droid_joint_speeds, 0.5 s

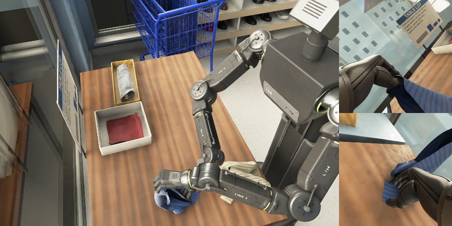R joints 51 11 -87 82 18 -67 73, 508 55 825, -2 -1 -100, 99 17 -2, 38, tips 13 14 104, 18 65 105, 3 64 105, -10 65 102, -23 67 92. L joints 43 25 -45 90 33 -39 14, 650 44 1011, 42 -27 -87, -73 46 -50, 0, tips 14 -30 105, 19 -40 105, 4 -39 106, -11 -39 102, -23 -40 92. Torso joints 798. Base. Camera 791 508 1906, -26 -62 -74, -91 42 -3

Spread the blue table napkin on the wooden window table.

[-0.01, -0.03, -0.03, -0.09, -0.01, 0.07, 0.02, 0.53, 0.000, 0.000, 0.000, 0.000, 0.000, 0.000, 0.000, 0.000, 0.000, 0.000, 0.000, 0.000, 0.000, 0.000, 0.000, 0.00, 0.00, 0.00, -0.01, 0.01, 0.00, 0.00, 1.00, 0.000, 0.000, 0.000, 0.000, 0.000, 0.000, 0.000, 0.000, 0.000, 0.000, 0.000, 0.000, 0.000, 0.000, 0.000, 0.000, 0.000, 0.000, 0.000]
